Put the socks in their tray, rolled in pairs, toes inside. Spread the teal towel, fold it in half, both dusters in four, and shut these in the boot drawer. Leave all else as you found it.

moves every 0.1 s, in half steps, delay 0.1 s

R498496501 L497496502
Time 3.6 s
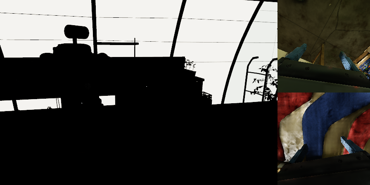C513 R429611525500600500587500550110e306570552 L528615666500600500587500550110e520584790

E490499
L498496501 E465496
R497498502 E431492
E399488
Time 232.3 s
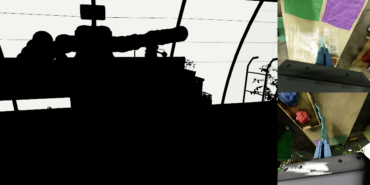C513 R415543491554584510478503598005e296552557 L514549513495600496522497402003e574478628

R500526500494500499500 L500526498494500499500
R497526503492500498500 L497524503492500498500
R496522507490500498500 L496522507490500498500
R495522515490500498500 L495522513488502497500
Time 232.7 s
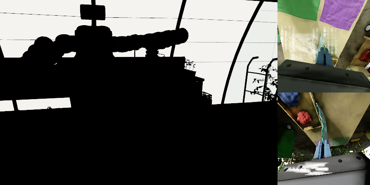C513 R415549491555584505478508597005e294555560 L514555513496599491522492403003e576481630

R493522521488500497500 L496520518488500497500e503512503
R491522523488500497500 L495520521490500498500e503506505
R492524525488500497500 L492522525488500497500e505510507
R491524529488500497500 L492524527487500495500e508520510
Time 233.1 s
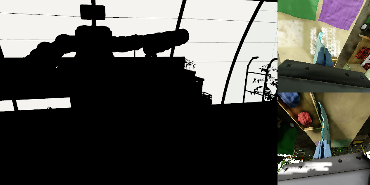C513 R414554495556583499478516596005e290559563 L514559516498599484521485404003e578481633

R491524529488500497500 L492524527488500497500e508518510
R493516521492500498500 L494514519492502498500e502514500
hold
L498496500
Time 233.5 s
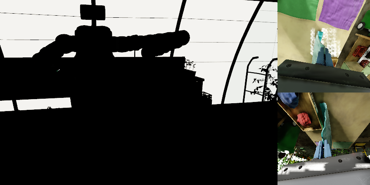C513 R413558500557582493479522595005e285562568 L512563521499597477521478405003e580484638

hold
hold
hold
R495494503
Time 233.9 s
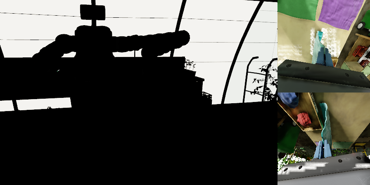C513 R413559499557582494478522595005e285562568 L512564520499597477521478405003e580484637

R494496501
hold
L498496502
hold
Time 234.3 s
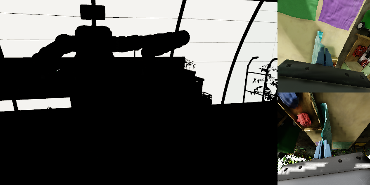C513 R413558499557582494478522595005e285562568 L512564520499597477521478405003e580484638

hold
hold
hold
R494510519494500499500 L496508520492500498500
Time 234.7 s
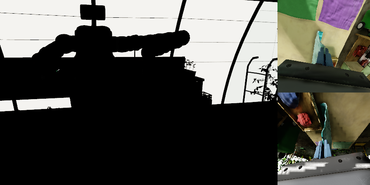C513 R413558499557582494478522595005e285562568 L512564520499597477521478405003e580484637

R490522537488500497500 L492520535486500497500
R487530548484500496500 L488528544486500497500
R487528548484500496500 L488526544486500497500
R487532546486500497500 L488530544486500497500
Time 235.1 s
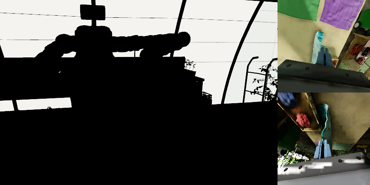C513 R411564507558580487479531593005e279565573 L511568527501595470520470407003e583486643

R488532542486500497500 L488532542484500496500e508518518
R488534542486500497500 L489534541486500497500
R488534544488500497500 L491532541486500497500
R488534544488500497500 L490532543486500497500
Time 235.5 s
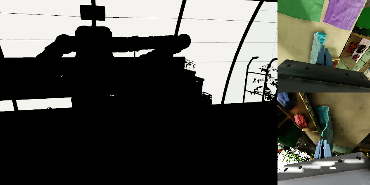C513 R409571516560577479480540589005e272570582 L509576536503592460520460410003e586490649

R487536546486500497500 L490536545486500497500
R487538546486498497500 L490536545486500497500
R488536544488498497500 L489534541486500497500
R488538544488500497500 L489536541486500497500
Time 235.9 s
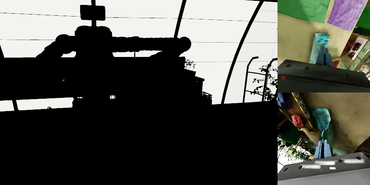C513 R407579525562574472480549585005e265574591 L507583545505587452519451415003e589496656

R490538545487500495500 L488536542486500497500e503524513
R489536541487500495500 L491534541486500497500
R489534541486500497500 L491532541486500497500
R489534541488502499500 L489532539488500497500
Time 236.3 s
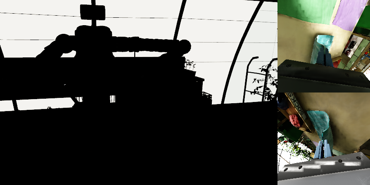C513 R405588535564569465482558579005e257577604 L505592554507582442517442420003e591502663

R491532541488502499500 L490530537488500497500
R489532541488502499500 L492530537488500497500
R489532541488502499500 L491530539486500497500
R489530539488502499500 L492528537488500497500
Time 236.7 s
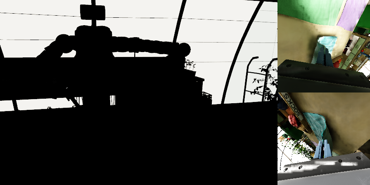C513 R403595543563565458483565574005e253580614 L503599562508576436516435425003e591509667

R491530539488502499500 L490528537488500497500
R492528535488502499500 L492526535488500497500
R491528533488502499500 L492526535488500497500e498524508
R491524531490502500500 L493522531488500497500e497520503
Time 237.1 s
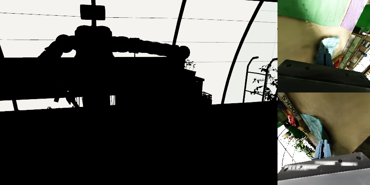C513 R401601550563561452484570569005e251583621 L502605568509571431515430430003e592513670

R491524531490502500500 L492522527488500497500
R491522529490502498500 L492520527488500497500
R492520527490500498500e499518543 L494518525490500498500
R494518525490500498500e499516539 L494516525492500498500
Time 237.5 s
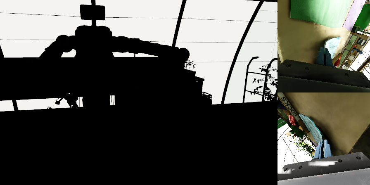C513 R400607556563557447486576564005e249587633 L500610575511565425514424436003e592518673

R494518525492500498500e498512534 L495516523492500498500
R493518523492500498500 L493516521491500496500
R493516521492500498500 L493514521491500496500
R494514519490500498500 L494510519490500498500
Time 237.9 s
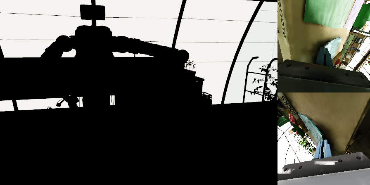C513 R399611561564553444486579560005e248588639 L499614579512561422513421440003e591521674

R494512519492500498500 L496510518492500498500
R495506513 L497504512494500499500
R497500505498500500500
hold
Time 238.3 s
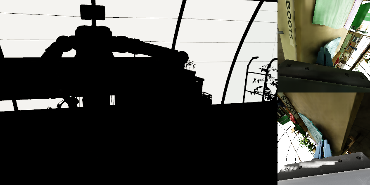C513 R398613564564550442487582556005e247590645 L499616582512557419512418444003e591524676

hold
hold
hold
R500498500 L498498500
hold
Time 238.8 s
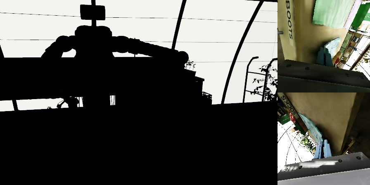C513 R398613563564550442487582556005e247590645 L499616581512557419512418444003e591524675

L500498500
hold
hold
R498498502
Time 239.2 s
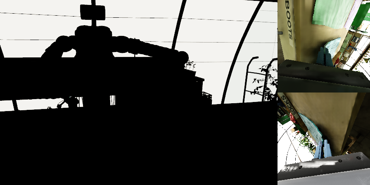C513 R398613563564550442487582556005e247590645 L499616581512557419512418444003e591524675

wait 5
R497508503 L497502503
R497516505 L497506505
R497518505 L497508505
R497514505 L499506506
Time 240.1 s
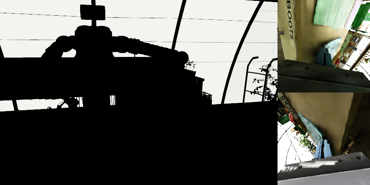C513 R398615564564550442487582556005e247590646 L499617582512557419512418444003e591525675

R495508505 L499504506
R495504505500500500503 L497502505500498500510
L497498503500498500505
R497500503500500500505 L497496503500500500508
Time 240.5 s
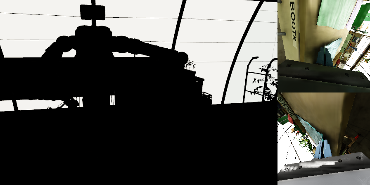C513 R397618564564550442487582556007e247590648 L499619582513558419512418444011e590526675

hold
hold
R498496502
R498496502498500500506 L500496502498500500505
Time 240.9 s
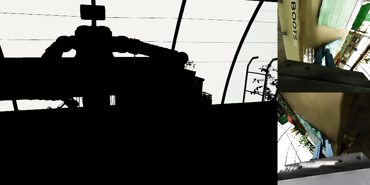C513 R397618565564550442487582556012e247590648 L499618583512558419512418444011e590526675

hold
R497496503 L499496504500500500500
R492496506 L496494509
R490496510 L495494515
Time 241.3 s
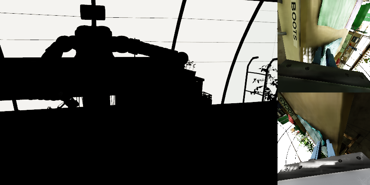C513 R397618565564550442487582556018e247590649 L499618583512557419512418444016e591526676

R486496515 L495494521e502494500
R483494519 L496494526
R481494518 L494494527
R481494518500500500503 L494496527500500500503
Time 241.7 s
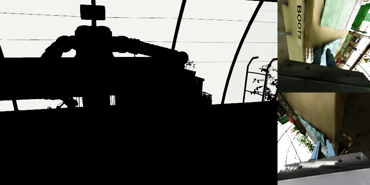C513 R395617568564550442487582556018e244588651 L498618587512557419512418444016e591525677

R482492514 L495494521
R485492511502502500504 L498490518502500500506
R486488507511506507500 L499486512510498500500
R485480505518510512503 L500478510520498501504
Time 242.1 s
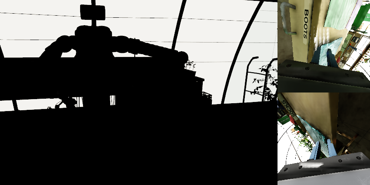C513 R391616571563551442487581557023e241585652 L498617592512558420513419443022e592524681

R485466501523512515500 L501466506526496502500
R487456503525512516504 L498454508528496502504
R487444505523510517500 L498444510528496502500
R488442506521510517500 L498442510526498504500e506456499
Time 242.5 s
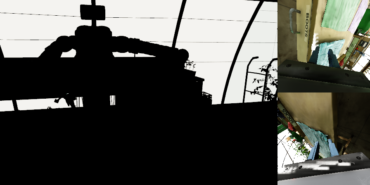C513 R389610571554565446484571569030e242583645 L498611593513571431515429431030e593519681

R491462502514506509500 L499460506516498502500
R496486501
hold
R500498502500500500500
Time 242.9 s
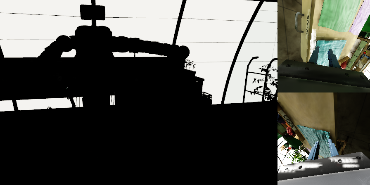C513 R387602571546574451483562577030e244583637 L498603594513579440517439423030e594513681

hold
R500498502 L500498502
hold
hold
R497492497505512503503 L491482477505488503503
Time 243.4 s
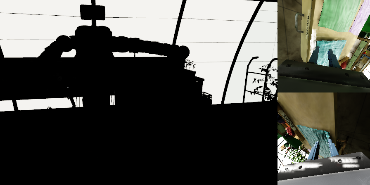C513 R387602571546574451482562577030e244583637 L498603594513579440517438423030e594513682

R496488491513526505505 L482466451511478507505
R497488487515530505500 L475462437513472507500
R499488487515530505500 L473464439513472507500
R498488491515530507500 L470466444515472507500e472488397
